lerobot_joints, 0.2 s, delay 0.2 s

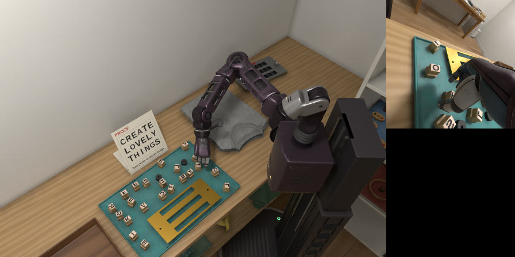R joints 104 65 -123 125 112 -42 -51, 351 -138 58, 0 0 -100, -7 100 0, 25, tips 12 13 104, 13 65 105, 5 36 63, -9 34 55, -18 33 50. Torso joints 595. Base. Camera 384 696 1246, 1 -65 -76, -100 -3 1
{"j1.pos": 103.7, "j2.pos": 64.7, "j3.pos": -122.5, "j4.pos": 125.5, "j5.pos": 112.4, "j6.pos": -42.0, "j7.pos": -50.9, "grip.pos": 31, "thumb_x.pos": 12.3, "thumb_y.pos": 13.2, "thumb_z.pos": 104.4, "index_x.pos": 13.0, "index_y.pos": 65.3, "index_z.pos": 105.2, "middle_x.pos": 5.0, "middle_y.pos": 36.4, "middle_z.pos": 62.7, "ring_x.pos": -8.5, "ring_y.pos": 33.8, "ring_z.pos": 55.5, "little_x.pos": -18.0, "little_y.pos": 32.7, "little_z.pos": 50.1, "t1.pos": 595.1, "forward.pos": 0.0, "left.pos": 0.0, "turn_left.pos": 0.0}

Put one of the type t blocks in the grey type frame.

{"j1.pos": 103.2, "j2.pos": 61.7, "j3.pos": -119.0, "j4.pos": 121.0, "j5.pos": 118.6, "j6.pos": -46.7, "j7.pos": -57.5, "grip.pos": 31, "thumb_x.pos": 13.0, "thumb_y.pos": 13.8, "thumb_z.pos": 104.4, "index_x.pos": 13.0, "index_y.pos": 65.5, "index_z.pos": 105.2, "middle_x.pos": 4.9, "middle_y.pos": 36.4, "middle_z.pos": 62.8, "ring_x.pos": -8.8, "ring_y.pos": 33.9, "ring_z.pos": 55.2, "little_x.pos": -18.5, "little_y.pos": 32.7, "little_z.pos": 50.0, "t1.pos": 595.1, "forward.pos": 0.3, "left.pos": -0.1, "turn_left.pos": 0.0}
